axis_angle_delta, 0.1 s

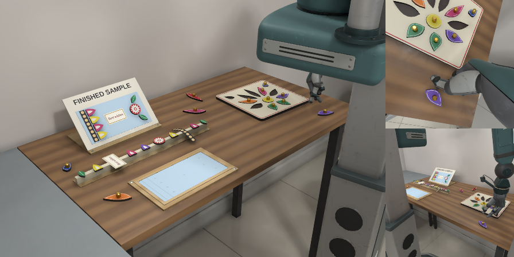R 173 -405 37, -50 33 -80, 66 -45 -60, 0, tips 56 47 115, 21 45 120, 5 40 64. Base. Camera -256 961 671, 51 -72 -48, -82 -58 0

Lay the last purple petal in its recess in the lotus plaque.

position: -2.9 0.5 -0.3; rotation: 0.06 0.01 1.00 8.7; thumb: 0.0 0.0 0.0; index: 0.0 0.0 0.0; middle: 0.0 0.0 0.0
base: 0.0 0.0 0.0
